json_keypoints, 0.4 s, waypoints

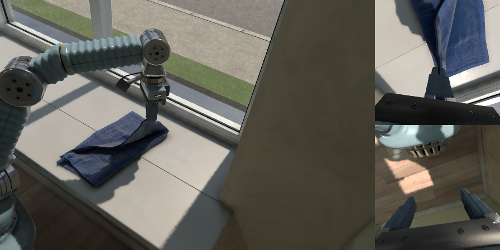R 377 61 811, 0 0 -100, 0 100 0, 94. L 285 613 791, 1 0 -100, -88 47 -1, 2. Camera 728 159 1311, -43 63 -65, 76 64 13
{"right": {"points": [377.1, 61.7, 930.8, 376.8, 4.5, 810.9, 376.8, 118.5, 810.7]}, "left": {"points": [284.3, 613.7, 910.6, 275.0, 618.7, 790.5, 294.8, 608.3, 790.6]}}

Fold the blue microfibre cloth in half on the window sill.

{"right": {"points": [376.9, 61.7, 930.6, 376.8, 4.6, 810.6, 376.8, 118.6, 810.5]}, "left": {"points": [204.5, 640.6, 920.6, 194.6, 641.9, 800.6, 214.3, 638.7, 800.6]}}
